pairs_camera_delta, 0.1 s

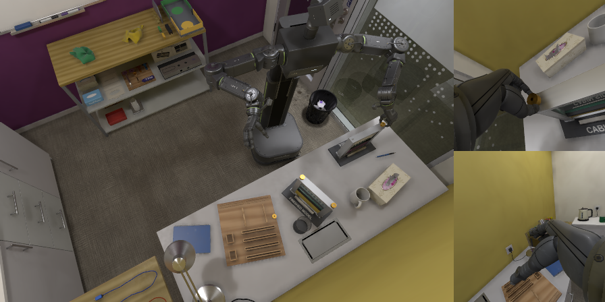R 140 -41 1121, 46 87 16, -72 47 -50, 81, tips 13 -10 103, 18 89 104, 3 90 105, -11 90 102, -24 88 86. L 896 -156 1493, 3 44 90, -66 -67 34, 11, tips 12 -23 104, 13 -55 105, 6 -38 53, -9 -36 47, -18 -33 44. Base. Camera 2291, -2 -43 -90

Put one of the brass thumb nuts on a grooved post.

R: position x=+0 y=+0 z=+0 | L: position x=+0 y=+1 z=+2 grip=-11 thumb thumb_x=+1 thumb_y=-12 thumb_z=-4 index index_x=+1 index_y=+12 index_z=-4 middle middle_x=+0 middle_y=+0 middle_z=+0 ring ring_x=+0 ring_y=+0 ring_z=+0 little little_x=+0 little_y=-1 little_z=+0
